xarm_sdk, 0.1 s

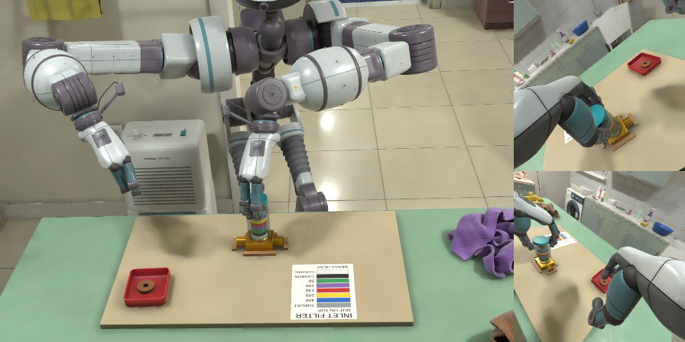R 734 -469 200, -3 23 -97, 98 18 1, 30, tips 24 24 133, 25 93 135, 8 54 93. L 803 -191 139, 0 1 -100, -93 37 0, 46, tips 24 -27 153, 34 -93 155, 9 -93 154. Camera 2145 -396 1103, -83 13 -54, 20 98 -8
right.set_servo_cartesian([734.2, -468.8, 200.5, 179.5, -13.2, 100.3])
right.set_gripper_position(211)
right.move_thumb(24.3, 23.7, 133.4)
right.move_index(24.7, 93.1, 134.7)
right.move_middle(8.2, 54.1, 93.0)
left.set_servo_cartesian([803.3, -190.9, 139.0, 179.8, 0.7, -111.6])
left.set_gripper_position(326)
left.move_thumb(23.6, -26.5, 153.2)
left.move_index(33.9, -92.6, 154.6)
left.move_middle(9.0, -92.6, 154.3)

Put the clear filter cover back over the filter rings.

right.set_servo_cartesian([734.1, -468.9, 200.5, 179.5, -13.1, 100.3])
right.set_gripper_position(212)
right.move_index(24.7, 93.1, 134.6)
right.move_middle(8.0, 54.2, 92.3)
left.set_servo_cartesian([805.1, -189.0, 136.8, 179.7, -0.4, -132.8])
left.set_gripper_position(221)
left.move_thumb(23.0, -44.3, 149.3)
left.move_index(32.8, -83.9, 153.3)
left.move_middle(9.0, -84.8, 152.5)
